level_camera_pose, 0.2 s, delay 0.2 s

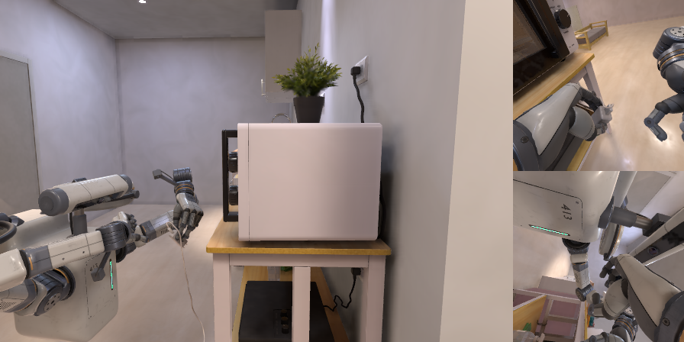R -365 309 911, 39 38 84, -85 -20 49, 20, tips 16 22 106, 17 72 108, 7 43 74, -10 40 66, -22 39 59. L -240 307 897, -23 90 -36, -69 10 71, 24, tips 12 -27 124, 25 -64 126, 7 -66 127, -10 -43 56, -22 -42 51. Camera 1067, 0 12 99, 100 0 0
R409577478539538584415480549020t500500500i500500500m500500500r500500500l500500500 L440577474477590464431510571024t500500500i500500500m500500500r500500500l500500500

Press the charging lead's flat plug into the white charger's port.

R409568478539537584415480549020i500499499 L440567474477590464431510571009t506468488i497518494m498518492
